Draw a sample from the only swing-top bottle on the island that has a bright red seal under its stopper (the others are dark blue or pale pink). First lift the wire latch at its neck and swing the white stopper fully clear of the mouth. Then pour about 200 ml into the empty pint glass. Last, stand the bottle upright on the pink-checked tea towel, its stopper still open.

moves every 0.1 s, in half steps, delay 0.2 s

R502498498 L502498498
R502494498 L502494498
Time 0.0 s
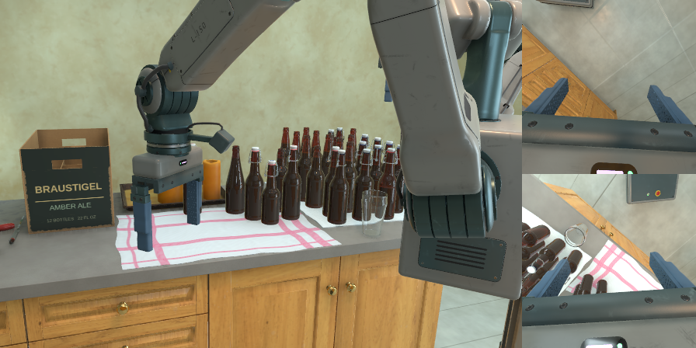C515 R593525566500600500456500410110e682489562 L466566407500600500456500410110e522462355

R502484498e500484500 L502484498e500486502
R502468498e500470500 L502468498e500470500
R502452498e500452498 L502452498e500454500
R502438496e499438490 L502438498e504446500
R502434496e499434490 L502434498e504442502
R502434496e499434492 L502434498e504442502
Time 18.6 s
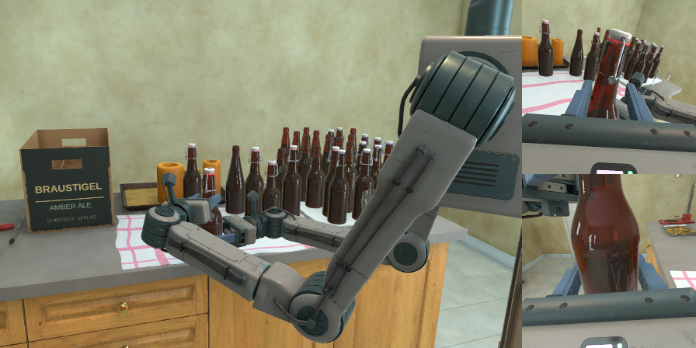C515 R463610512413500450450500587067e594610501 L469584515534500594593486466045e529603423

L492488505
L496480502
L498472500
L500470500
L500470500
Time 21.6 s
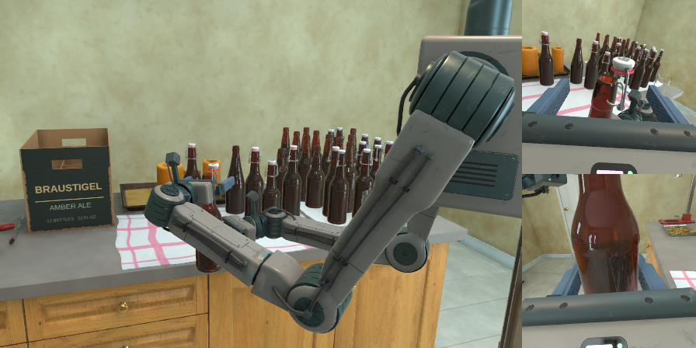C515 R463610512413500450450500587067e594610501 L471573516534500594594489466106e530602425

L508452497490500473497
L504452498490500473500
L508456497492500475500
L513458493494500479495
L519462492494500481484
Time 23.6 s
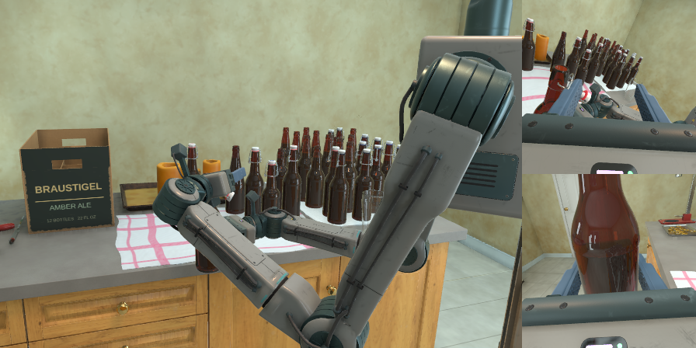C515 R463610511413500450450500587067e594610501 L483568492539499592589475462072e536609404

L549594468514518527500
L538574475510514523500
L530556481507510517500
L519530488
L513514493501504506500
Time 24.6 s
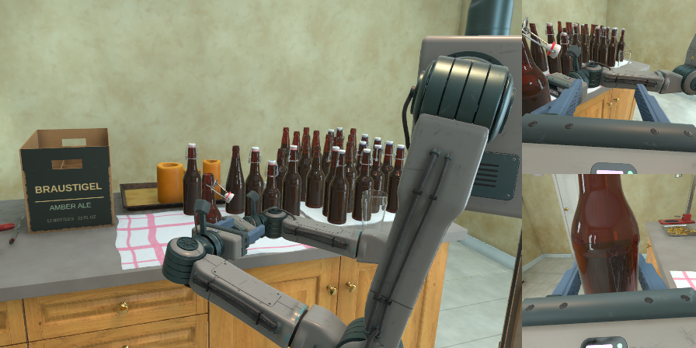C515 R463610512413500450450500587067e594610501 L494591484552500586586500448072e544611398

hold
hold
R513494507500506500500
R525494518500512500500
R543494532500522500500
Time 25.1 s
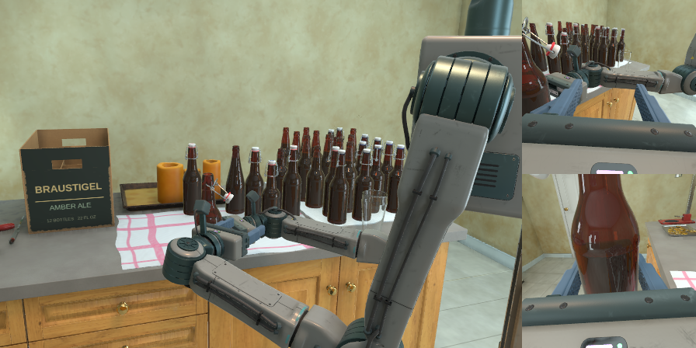C515 R463610512413500450450500587067e594610501 L494591484552500586586500448072e545611398

R558494543500530502500 L504496500
R572494552500538502500
R581494559500544502500
R589494566500548502500
R592494570500548502500
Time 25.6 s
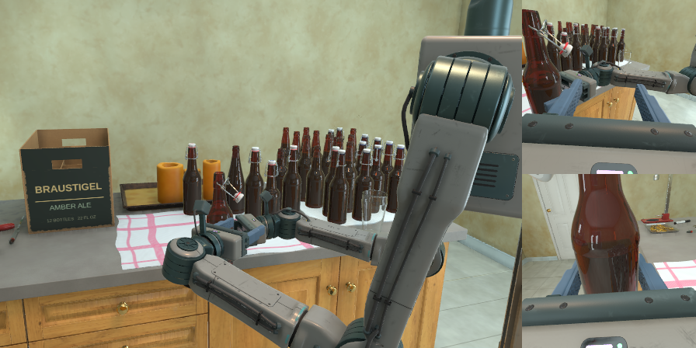C515 R473610519406500467467500594067e609613497 L494591484552500586586500448072e544611398

R598494573500548502500
R602494575500548502500
R610494578500550502500
R613492580500550502500
R617494583500548502500
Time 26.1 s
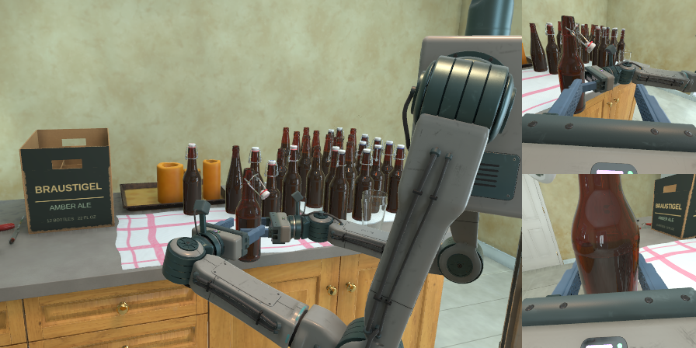C515 R492610534400500500500500600067e630613493 L494591484552500586586500448072e544611398

R621494585500548502500
R623494585500548502500
R623494585500546502500
R625496585498544504500
R625496585493542505500
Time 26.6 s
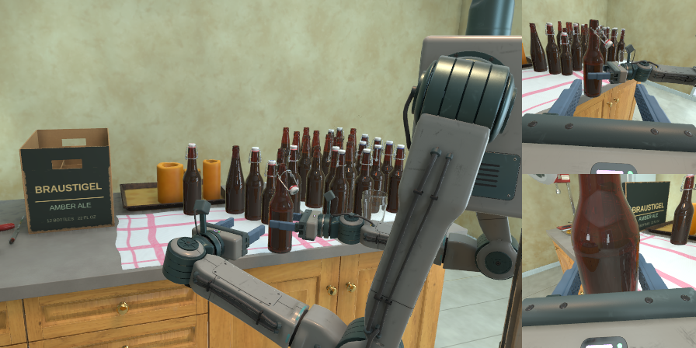C515 R516610551406499533533501594067e652608495 L494591485552500586586500448072e544611398

R625498583489540507500
R625500581485538511500
R625500581480534516500
R625498581476532520500
R624498579472528524500
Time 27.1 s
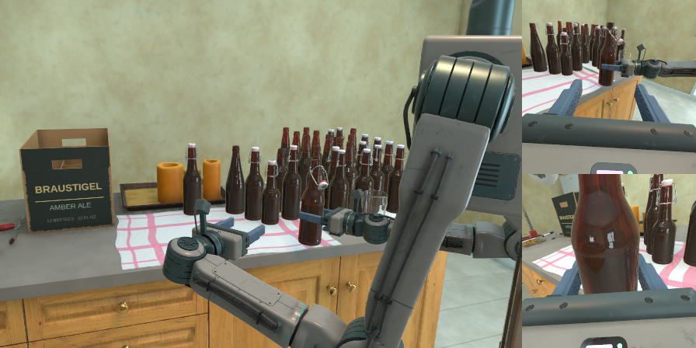C515 R541611569418499557557509582067e671599506 L494591485552500586586500448072e544611398

R618498575470526525500
R599500561469522527500
R574500545469518529500
R540502520469512531500
R514502501467508533500
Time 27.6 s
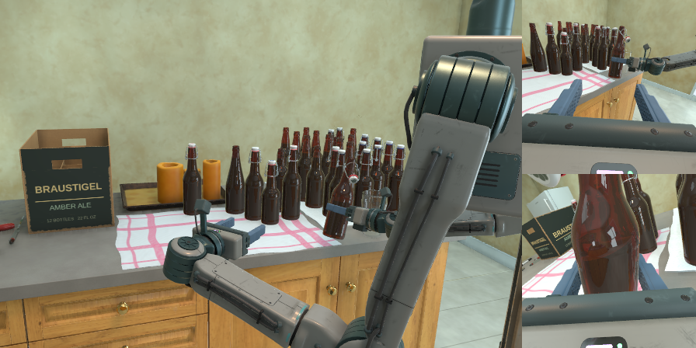C515 R565612585431500572566538564067e687586522 L494591485552500586586500448072e544611398

R495500488469504535500
R487500483469502535500
R487496483469500535500
R489494485469500535500
R491488487469500535500
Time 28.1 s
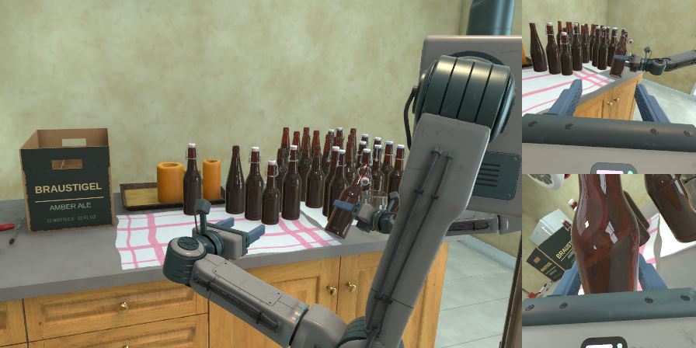C515 R565613584433500574557564551067e685588518 L494591485552500586586500448072e544611398

R491486489469500535500
R493484489471500532500
R495484490475500528500
R497484492482500523500
R499488494486500517500
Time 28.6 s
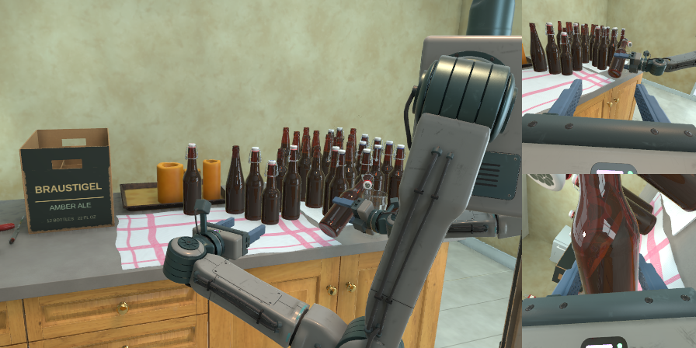C515 R563612582433500574539585534067e684590516 L494591485552500586586500448072e544611398

R498490496491500511500
R500492496
hold
hold
hold
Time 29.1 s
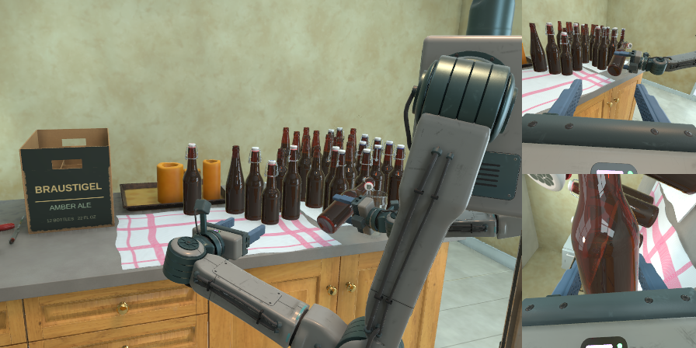C515 R563611582433500574530591527067e684590515 L494591485552500586586500448072e544611398

hold
hold
R501494494
hold
hold
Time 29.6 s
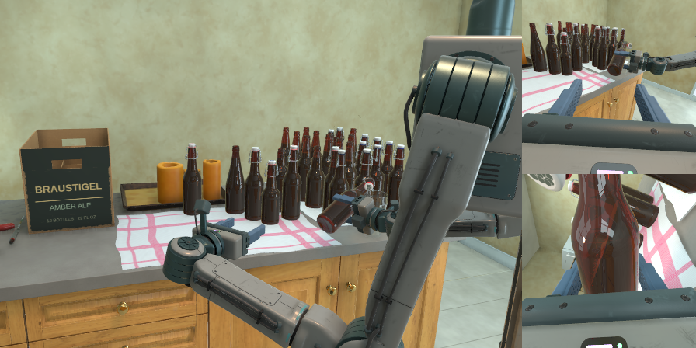C515 R563611582433500574530591527067e684590515 L494591485552500586586500448072e544611398

hold
R497480492493500509500
R493466487484500519500
R491456487478500526500
R493452487477498528500
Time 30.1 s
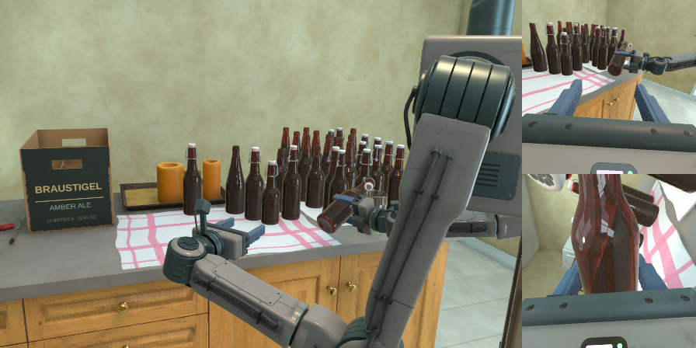C515 R562610581433500574528593525067e684590515 L494591485552500586586500448072e544611398

R495450490475498530500
R497448492477500528500
R499452494480500524500
R500460496484500519500
R502468496489500515500
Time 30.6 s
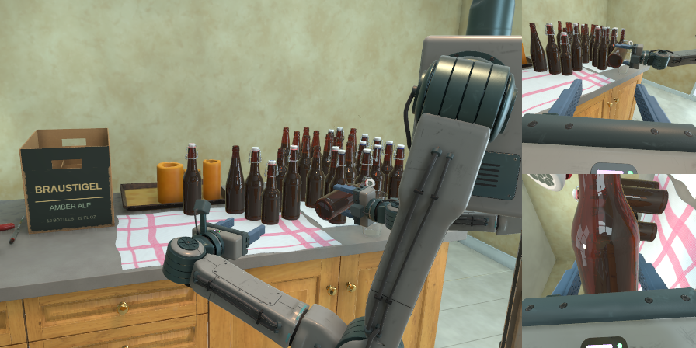C515 R561601580433500574509599509067e685589517 L494591485552500586586500448072e544611398

R502470496491500513500
R502474496491500511500
R502476496491500509500
R504478498493500507500
R504480498495500506500
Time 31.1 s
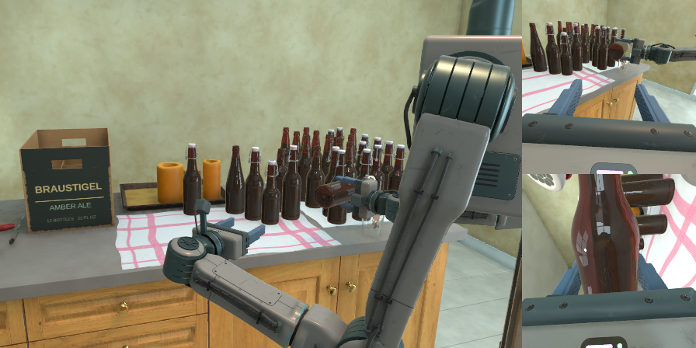C515 R561596580433500574499600500067e686588520 L494591485552500586586500448072e544611398

R502486498498500504500
hold
hold
hold
hold
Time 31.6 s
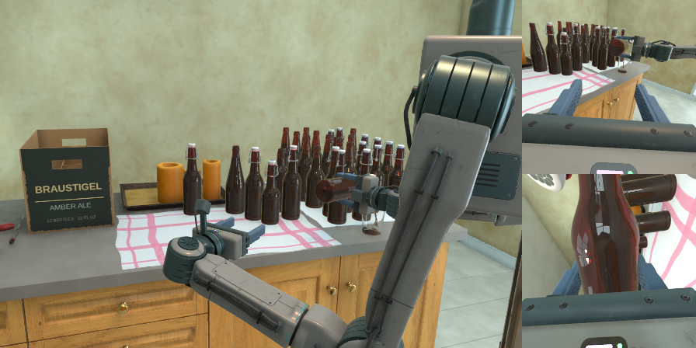C515 R561594580433500574496600496067e686587522 L494591485552500586586500448072e544611398

hold
hold
hold
hold
hold
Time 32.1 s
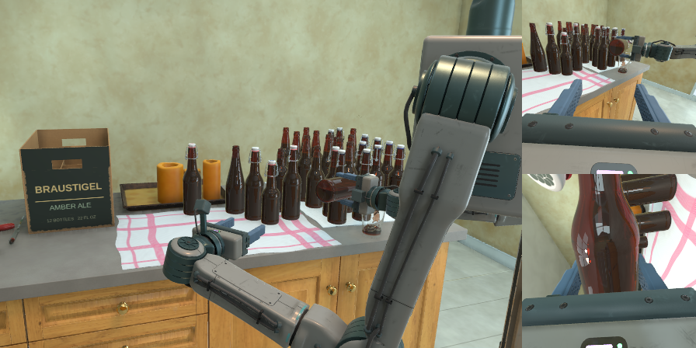C515 R561594580433500574495600496067e686587522 L494591485552500586586500448072e544611398

hold
hold
hold
hold
hold
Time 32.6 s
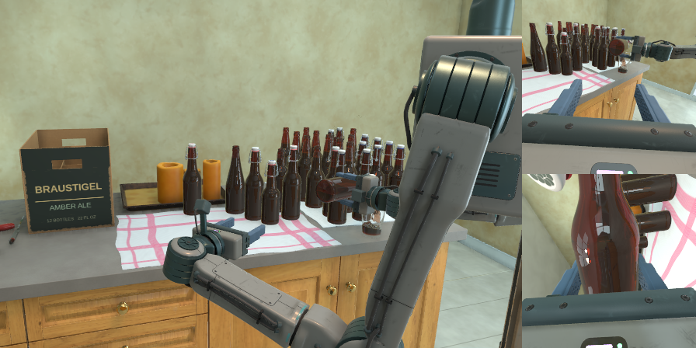C515 R561594580433500574495600496067e686587522 L494591485552500586586500448072e544611398

R502494496
hold
hold
hold
hold
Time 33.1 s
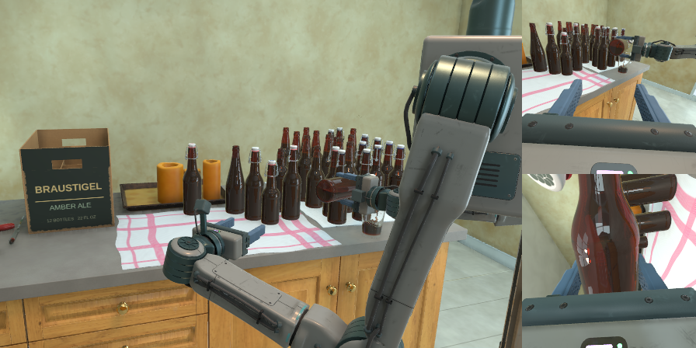C515 R561594580433500574495600496067e686587522 L494591485552500586586500448072e544611398

hold
hold
hold
hold
hold
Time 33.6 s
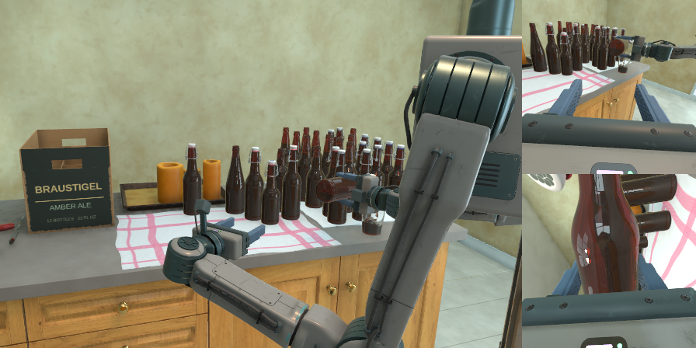C515 R561594580433500574495600496067e686587522 L494591485552500586586500448072e544611398

hold
hold
hold
hold
hold
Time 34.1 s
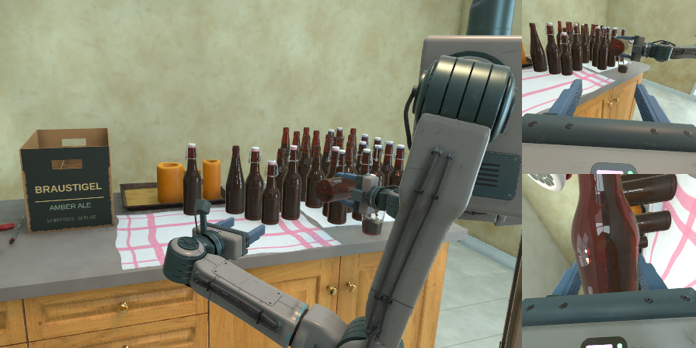C515 R561594580433500574495600496067e686587522 L494591485552500586586500448072e544611398

hold
hold
hold
hold
hold
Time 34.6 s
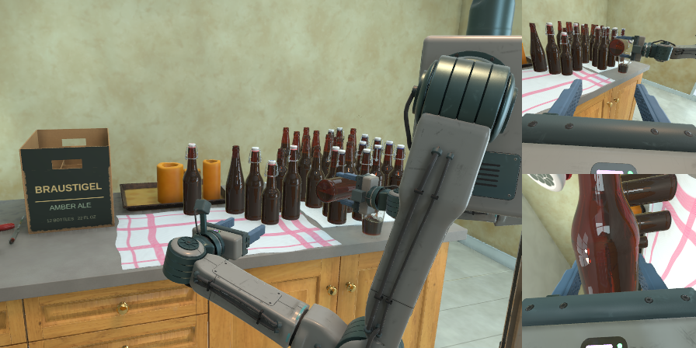C515 R561594580433500574495600496067e686587522 L494591485552500586586500448072e544611398

hold
hold
hold
hold
hold
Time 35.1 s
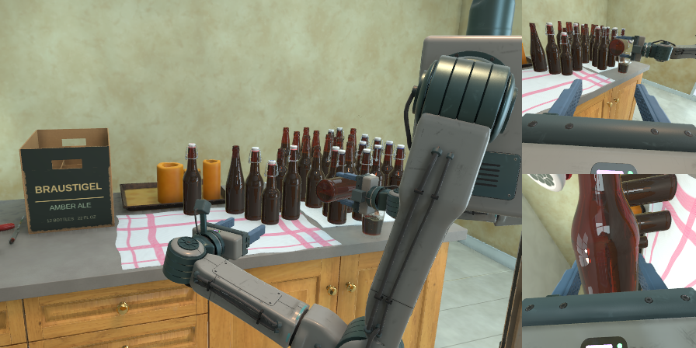C515 R561594580433500574495600496067e686587522 L494591485552500586586500448072e544611398

R502502496504500496500
R502512498509500491500
R504526498516500483500
R504536498522500476500
R504544498527500470500
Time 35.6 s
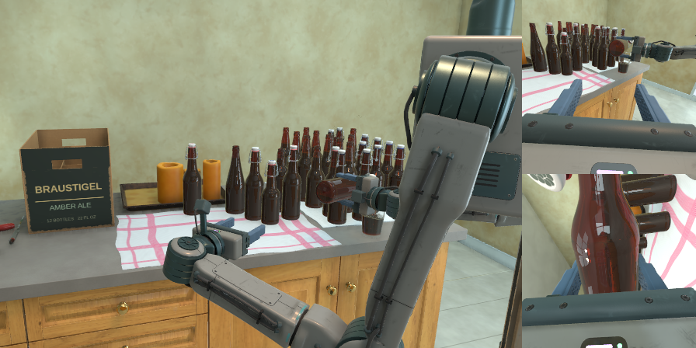C515 R561595580433500574498600499067e686587521 L494591485552500586586500448072e544611398

R504550500531500467500
R504550500531500465500
R506546503533500465500
R508536503533500465500
R510528505533500465500
